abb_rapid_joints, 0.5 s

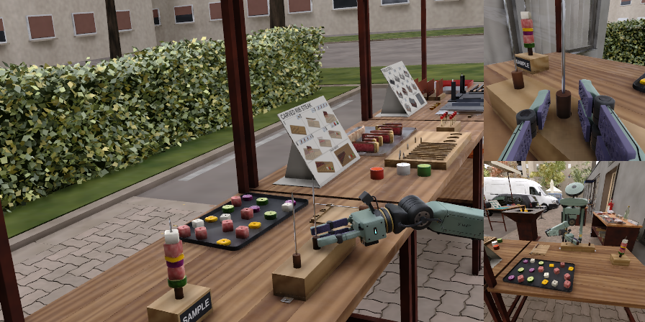R joints 79 63 -88 134 -119 26 10, 726 121 900, 67 73 -11, 74 -67 0, 34. Torso joints 561. Base. Camera 71 1264 1437, 59 -77 -24, -80 -59 -9
MoveAbsJ [78.7,63.4,-88.5,134.4,-118.9,26.0,9.8], vmax, fine, tool0;
g_MoveTo 33.7;
Set_torso [561.3];
Set_base [0.0,0.0,0.0];

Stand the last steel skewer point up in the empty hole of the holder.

MoveAbsJ [86.6,78.5,-79.9,135.1,-97.3,35.8,11.8], vmax, fine, tool0;
